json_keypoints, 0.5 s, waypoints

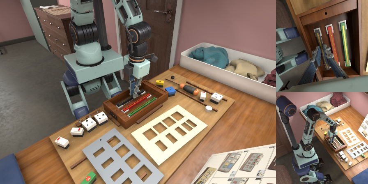R 331 79 840, -13 -2 -99, 98 13 -13, 11. Base. Camera 802 -225 1278, -65 45 -61, 58 82 -1
{"arm": {"points": [346.8, 81.3, 958.5, 315.9, 77.4, 841.6, 346.0, 81.3, 837.5]}, "base": [0.0, 0.0, 0.000]}

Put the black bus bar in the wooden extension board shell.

{"arm": {"points": [329.3, 79.3, 953.8, 319.1, 78.7, 833.8, 338.9, 81.3, 833.8]}, "base": [-0.1, -0.2, 0.000]}
